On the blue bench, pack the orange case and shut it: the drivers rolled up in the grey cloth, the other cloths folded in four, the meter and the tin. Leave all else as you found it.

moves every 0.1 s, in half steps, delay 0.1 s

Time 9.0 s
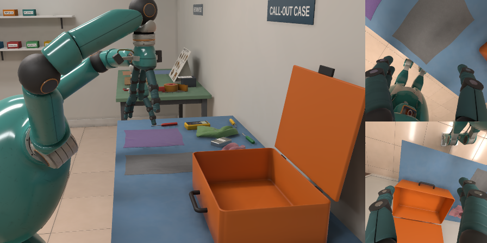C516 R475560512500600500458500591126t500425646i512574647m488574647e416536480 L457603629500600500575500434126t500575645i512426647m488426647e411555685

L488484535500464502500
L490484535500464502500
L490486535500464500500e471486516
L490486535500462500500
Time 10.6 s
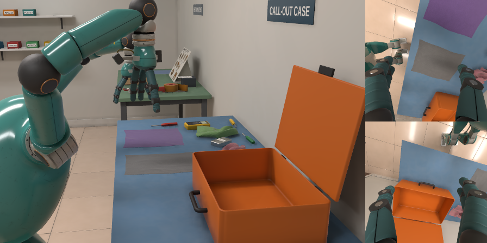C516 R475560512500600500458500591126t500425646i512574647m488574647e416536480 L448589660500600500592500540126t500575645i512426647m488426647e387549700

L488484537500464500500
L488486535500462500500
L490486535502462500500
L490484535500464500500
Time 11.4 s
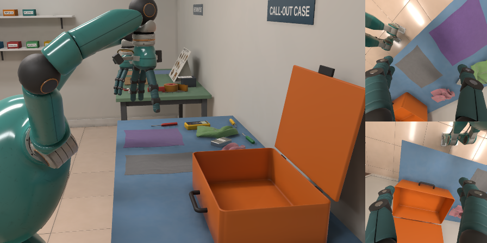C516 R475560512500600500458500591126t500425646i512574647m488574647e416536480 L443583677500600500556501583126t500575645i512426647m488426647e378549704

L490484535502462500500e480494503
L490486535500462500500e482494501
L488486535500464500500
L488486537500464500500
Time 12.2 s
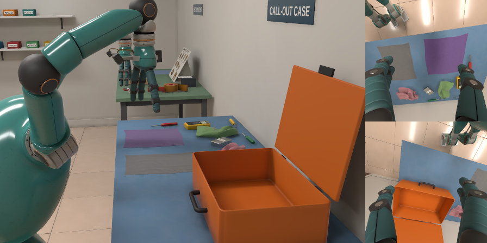C516 R475560512500600500458500591126t500425646i512574647m488574647e416536480 L438576692500600500503500600126t500575645i512426647m488426647e371548705

L492490528500474500500
L495496510500490500500
hold
L500500500
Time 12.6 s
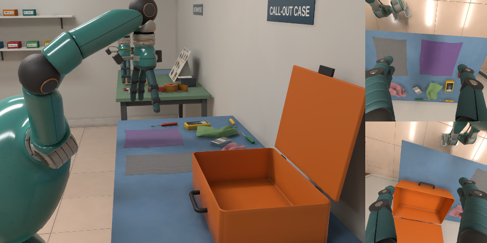C516 R475560512500600500458500591126t500425646i512574647m488574647e416536480 L437574697500600500487500599126t500575645i512426647m488426647e370548706

hold
B500501499
B501503496
B501506492
B501510489
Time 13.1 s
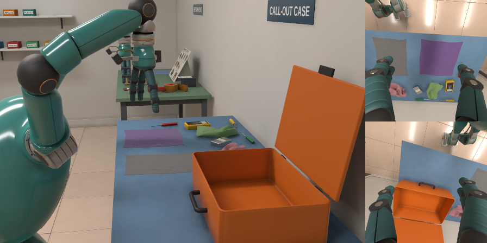C516 R474560512500600500458500591126t500425646i512574647m488574647e416536480 L437574697500600500488500599126t500575645i512426647m488426647e370548706

B502513485
B503516481
B504519478
B504522475
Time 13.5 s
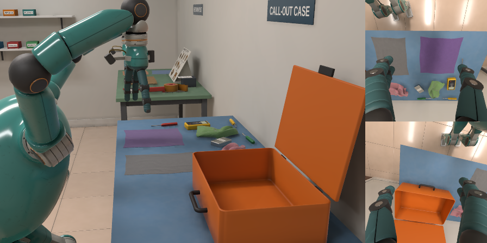C516 R469560512500600500463500593126t500425646i512574647m488574647e410536483 L442574699500600500493500600126t500575645i512426647m488426647e375548711

B504524472
B505526469
B506529466
B506531463
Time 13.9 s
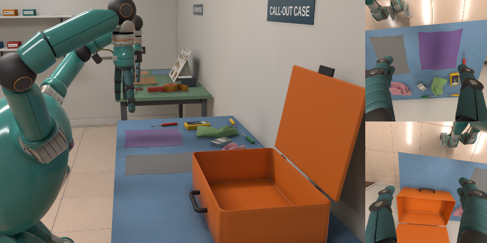C516 R460560514500600500472500596126t500425646i512574647m488574647e399536489 L450574702500600500502500600126t500575645i512426647m488426647e383548719

B506533461
B507534460
B507535459
B507536457
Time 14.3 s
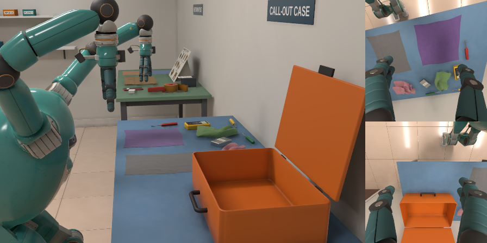C516 R449560517500600500483500599126t500425646i512574647m488574647e385536500 L461574705500600500514500599126t500575645i512426647m488426647e397548730

B507538455
B508539455
B508539455
B508538455
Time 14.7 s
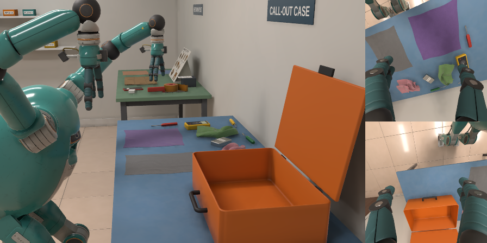C516 R436560522500600500497500600126t500425646i512574647m488574647e371536513 L474574707500600500528500596126t500575645i512426647m488426647e414548740

B508538454
B508538455
L500500500 B507537456
B507536458
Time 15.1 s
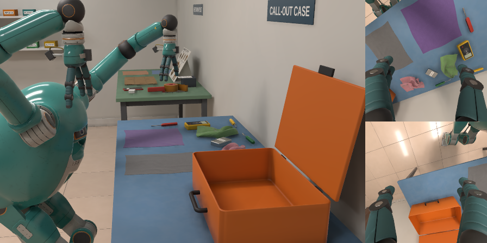C516 R424560528500600500511500599126t500425646i512574647m488574647e359536529 L488574706500600500541500591126t500575645i512426647m488426647e433548747

B507535459
B507533461
B506531463
B505529465
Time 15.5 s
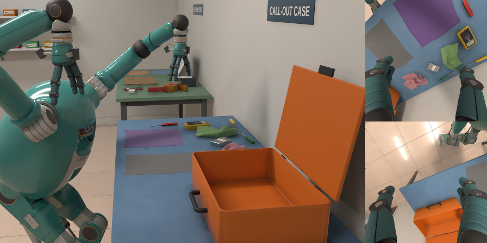C516 R415560536500600500523500597126t500425646i512574647m488574647e350536545 L500574704500600500552500586126t500575645i512426647m488426647e450548752

B505527467
B505525470
B504523474
B503520477
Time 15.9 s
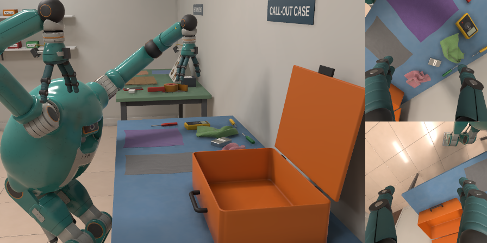C516 R408560542500600500533500595126t500425646i512574647m488574647e343536558 L508574702500600500560500580126t500575645i512426647m488426647e465548754

B503517480
B503514484
B502511487
B501507491
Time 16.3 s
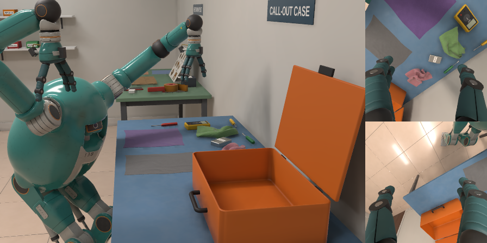C516 R404560547500600500538500593126t500425646i512574647m488574647e341536567 L514574700500600500564500577126t500575645i512426647m488426647e474548755

B501504495
hold
hold
hold
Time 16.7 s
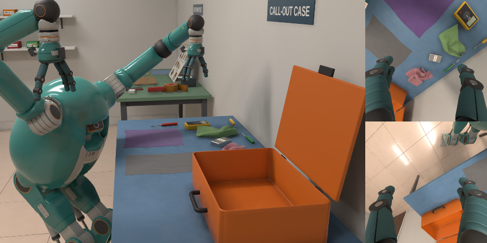C516 R403560547500600500539500592126t500425646i512574647m488574647e340536569 L515574699500600500565500576126t500575645i512426647m488426647e477548755

hold
hold
L516514503500504498500t500498500i500502500m500502500
L530530504502510496500t500490500i500510500m500510500
L534536504502512496500t500488500i500512500m500512500
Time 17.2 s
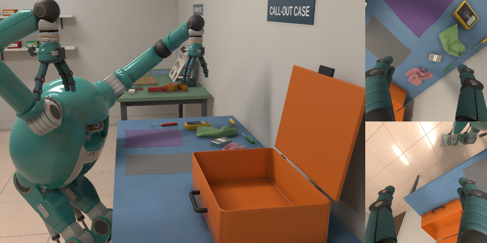C516 R403560547500600500539500592126t500425646i512574647m488574647e340536569 L516575699501600500566500575126t500575646i512426647m488426647e477549755

L534534504502512496500t500489500i500511500m500511500
L536534504502510496500t500492500i500511500m500511500
L534534504502510494500t500494500i500511500m500511500
L534534504502512494500t500495500i500511500m500511500
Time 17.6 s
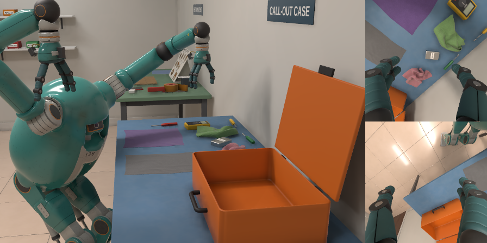C516 R403560547500600500539500592126t500425646i512574647m488574647e340536569 L524583700503600502572497569103t500561646i512441647m488441647e479552754

L534534506502512496500t500494500i500511500m500511500
L534534506502512496500t500493500i500511500m500511500
L534534504502510494500t500492500i500511500m500511500
L534532504502510494500t500492500i500511500m500511500
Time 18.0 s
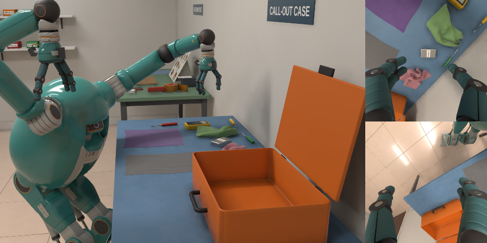C516 R403560547500600500539500592126t500425646i512574647m488574647e340536569 L531590702507600503578493562083t500554646i512454647m488454647e481554754

L536534504500512496500t500491500i500512500m500512500
L534534504500512496500t500491500i500505500m500505500
L534534506502512496500t500491500i500505500m500505500
L534534506502512494500t500490500i500504500m500504500
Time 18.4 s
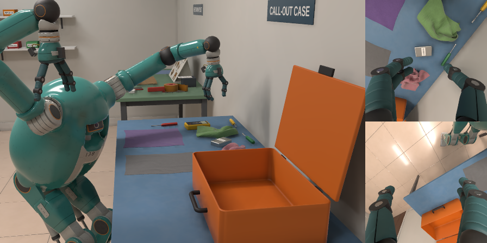C516 R403560547500600500539500592126t500425646i512574647m488574647e340536569 L539598703510599503583490555060t500544646i512466647m488466647e483557753

L534534504502510494500t500500499i500502499m500502499
L534532504502510496500t500492498i500509498m500509498e506506492
L534532504502512496500t500496500i500501500m500501500
L534534504502512494500t500495500
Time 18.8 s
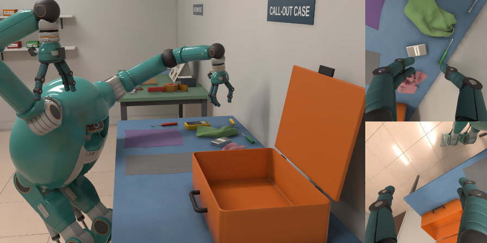C516 R403560547500600500539500592126t500425646i512574647m488574647e340536569 L547605704514599504587486547050t500537645i512470646m488470646e485560752

L534536504502510494500t500497500i500501500m500501500
L534534506502510496500t500498500i500499500m500499500
L534532506500512496500i500499500
L536532504500512494500
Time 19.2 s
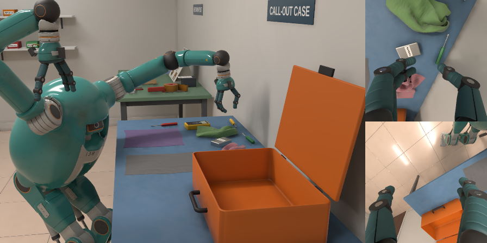C516 R403560547500600500539500592126t500425646i512574647m488574647e340536569 L554613705517598505590483539043t500532645i512472646m488472646e487563750

L536534504502512494500
L534534504502512494500
L534534504502510496500
L534534506502510496500
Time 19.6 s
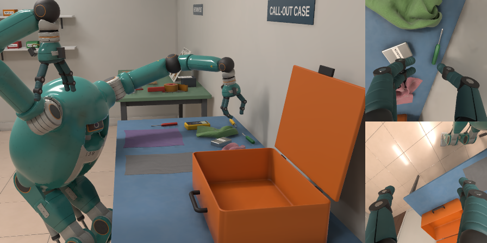C516 R403560547500600500539500592126t500425646i512574647m488574647e340536569 L562620706521598504593479530043t500531645i512470646m488471646e489566748

L534534506502512494500
L534534506502512494500
L532530504502510496500
L520520501
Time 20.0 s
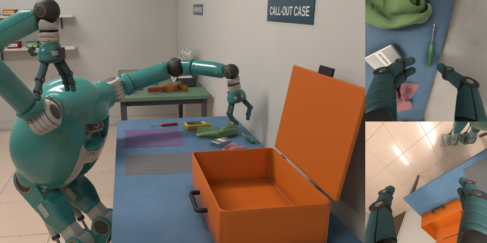C516 R403560547500600500539500592126t500425646i512574647m488574647e340536569 L570628707524597504594475522043t500531645i512470646m488471646e492571744

L506506500500502498500
hold
hold
L506514500t500497500i500503500m500503500
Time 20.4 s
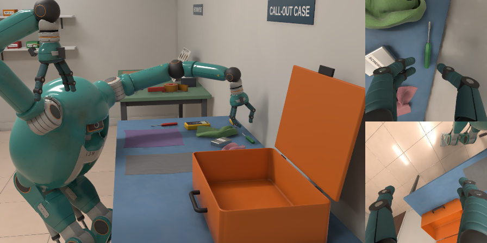C516 R403560547500600500539500592126t500425646i512574647m488574647e340536569 L572630707526597503595474519043t500531645i512470646m488471646e493572743

L510528503t500493499i500505499m500505499
L512534503t500497500i500503500m500503500
L514534503500500498500t500491498i500507499m500507499
L512532501t500501501i500500501m500499501
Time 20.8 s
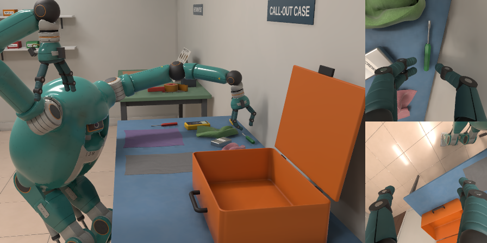C516 R403560547500600500539500592126t500425646i512574647m488574647e340536569 L574635708526597503595474519035t500526645i512474646m488474646e494575742

L512532501
L512532501500502498500t500504501m500497501
L512532503
L508518502i500499500
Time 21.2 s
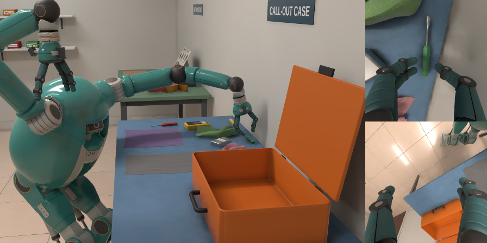C516 R403560547500600500539500592126t500425646i512574647m488574647e340536569 L577642708527596503594473519035t500527646i512474647m488474647e495579740

hold
hold
L500500500
hold
L502504500
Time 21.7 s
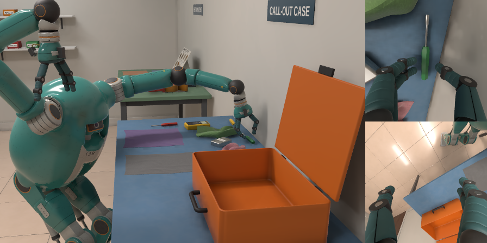C516 R403560547500600500539500592126t500425646i512574647m488574647e340536569 L578645708527596503594473518036t500527645i512474647m488474647e496580740

L502508500
L502510500
L502508500
L502508500
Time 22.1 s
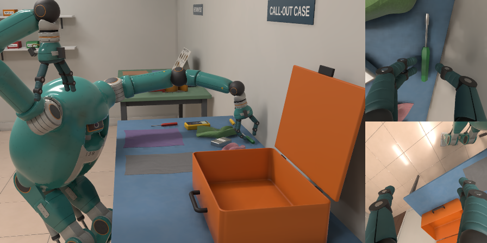C516 R403560547500600500539500592126t500425646i512574647m488574647e340536569 L578646708527596503594473518036t500527645i512474647m488474647e496581739

L502508500
L504510502
L504510502
L502508500
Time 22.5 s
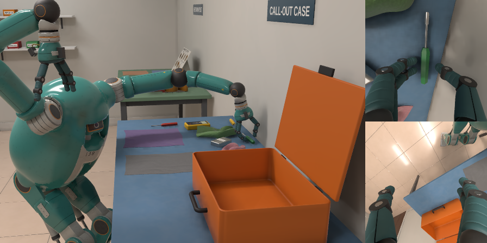C516 R403560547500600500539500592126t500425646i512574647m488574647e340536569 L579648708527596503594473518036t500527645i512474647m488474647e496582738

L502506500
L502510500
L500500500
hold
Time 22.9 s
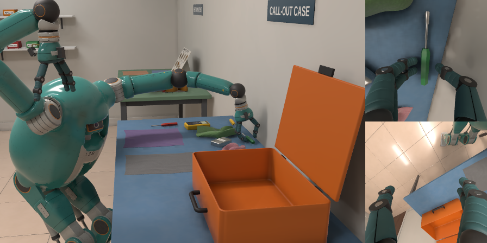C516 R403560547500600500539500592126t500425646i512574647m488574647e340536569 L579649708527596503594473518036t500527645i512475646m488474647e496583738

hold
Li500499500
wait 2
Lt500495500i500504500m500505500
hold
L500502500t500495500i500505500m500506500
